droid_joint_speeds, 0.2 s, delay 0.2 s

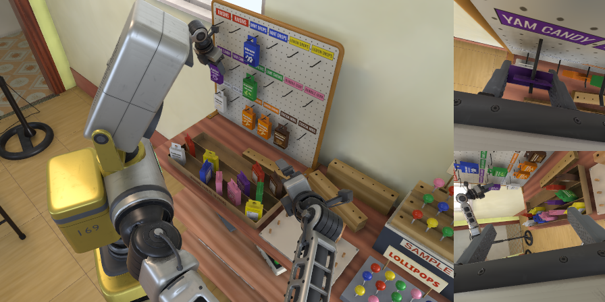R joints 72 73 -65 122 -56 45 -151, 405 -126 355, 23 85 -47, 26 -52 -81, 110. L joints 54 79 -39 82 72 -80 22, 477 571 278, 39 17 -91, 40 -92 0, 55. Torso joints 478. Base. Camera 62 -569 1002, 26 66 -70, 92 -38 -1

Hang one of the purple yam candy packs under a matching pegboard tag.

[0.00, 0.00, 0.00, 0.00, 0.00, 0.00, 0.00, 0.00, 0.02, -0.03, 0.00, -0.03, -0.02, -0.01, -0.01, 0.54, 0.000, 0.000, 0.000, 0.00]
